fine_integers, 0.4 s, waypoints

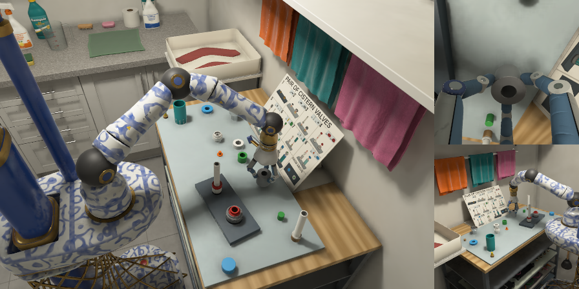R 610 -7 918, 0 -1 -100, 98 -20 0, 46, tips 0 -29 146, 28 16 146, -27 16 146. Base. Camera 200 -675 1815, 23 68 -70, 95 -32 0
60988,-725,91752,24255,19876,-45,4554,0,-2884,14612,2772,1632,14575,-2716,1557,14583,0,0,0

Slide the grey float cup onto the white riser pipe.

53551,-1634,104790,24254,19882,-59,3084,0,-1615,14160,1171,697,13937,-1148,661,13954,2,-9,0
